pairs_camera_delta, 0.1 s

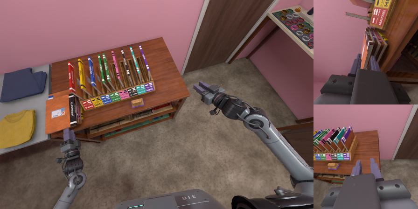R 224 -101 611, -44 -58 69, 87 -46 17, 28. L -530 164 685, -45 -79 41, 5 44 90, 28. Base. Camera 789, 0 -36 -93

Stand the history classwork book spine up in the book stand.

R: position x=+0 y=-1 z=+0 rotation rx=+0.0 ry=+0.0 rz=+0.0 | L: position x=-4 y=-10 z=+17 rotation rx=+4.5 ry=-2.1 rz=+1.4 | base forward=+0 left=+0 turn_left=+0.0
